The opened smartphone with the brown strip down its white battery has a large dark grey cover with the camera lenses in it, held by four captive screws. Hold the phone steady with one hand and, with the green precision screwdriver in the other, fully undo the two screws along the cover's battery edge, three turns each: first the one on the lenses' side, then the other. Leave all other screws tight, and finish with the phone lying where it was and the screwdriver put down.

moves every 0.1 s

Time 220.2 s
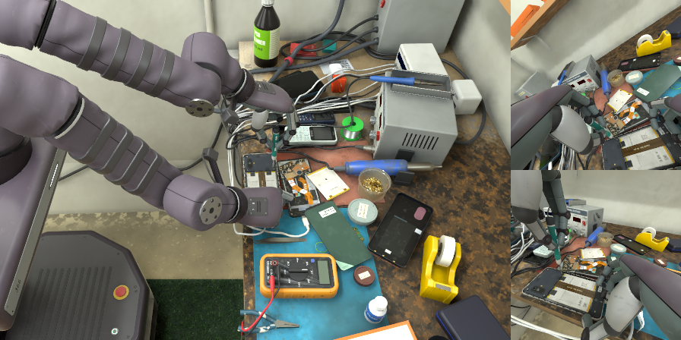C551 R504689379499587550600498504036t515506629i515578630m507535580r491532570l478532563e419575342 L511667402509600499403508478003t515467639i524451640m507447641r491471561l478467554e403573380

L501489499501525501500
R500504500 L501492501501533501500
L501495501500535500500
Ri500500501 L502497501499535500500
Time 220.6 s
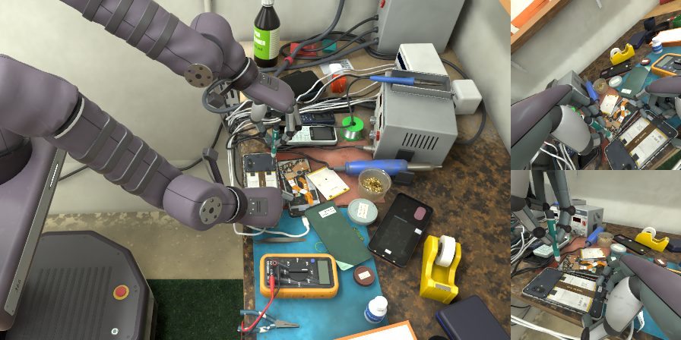C551 R504689379499587550600498504036t515506629i515578630m507535580r491532570l478532563e419575342 L511664402506600497402507516003t515467639i524451640m507447641r491471561l478467554e405565404

L503497501499535500500e509501579
L503498502499537500500
L503499501499539500500e515516559
L503499502498546500500
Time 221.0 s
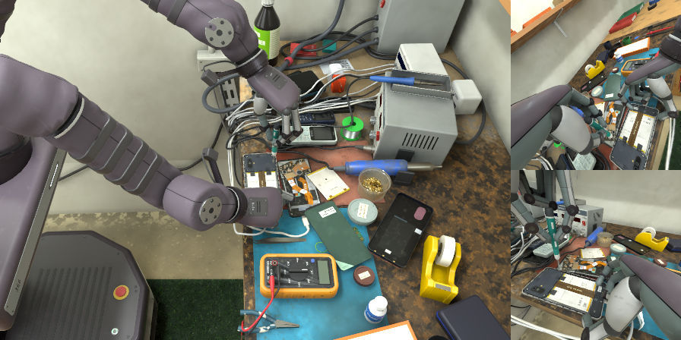C551 R504689379500587550600498504036t515506629i515578630m507535580r491532570l478532563e419575342 L511664403504600495419506558003t515467639i524451640m507447641r491471561l478467554e410568430

L503499501498553500500
Ri499500500 L504500501498559501500
L503501500498563501500
L503504500498563501500
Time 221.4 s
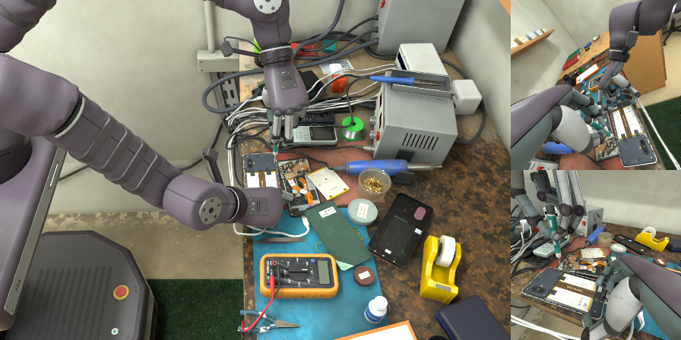C551 R504689379500587550600498504036t515506629i515578630m507535580r491532570l478532563e419575343 L512663403499600493479507598003t515467639i524451640m507447641r491471561l478467554e423583441

L503507500498561501500
L504509500499553502500e544569472
L503509500499543502500e537564461
L501508501500528502500
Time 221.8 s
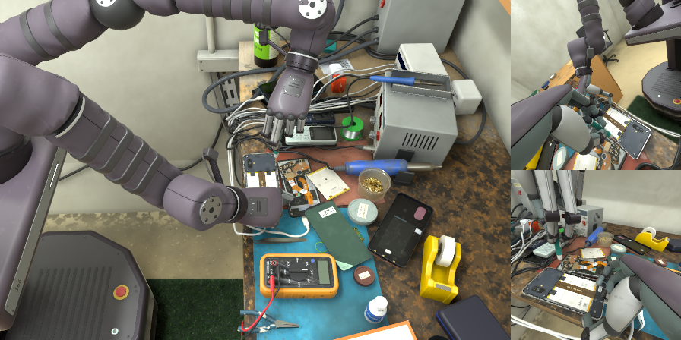C551 R504689380499587550600498504036t515506629i515578630m507535580r491532570l478532563e419574343 L513665403494600493540508591003t515467639i524451640m507447641r491471561l478467554e439607433

hold
hold
hold
L502502499500501501500
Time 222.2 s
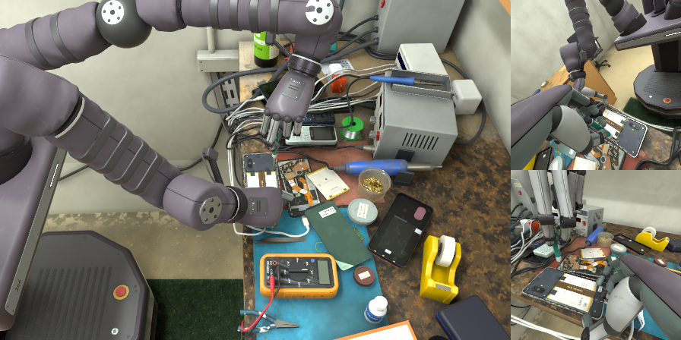C551 R504689379499587550600499504036t515506629i515578630m507535580r491532570l478532563e419575342 L512665403493600494546508588003t515467639i524451640m507447641r491471561l478467554e442612428

hold
hold
hold
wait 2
Le497497511
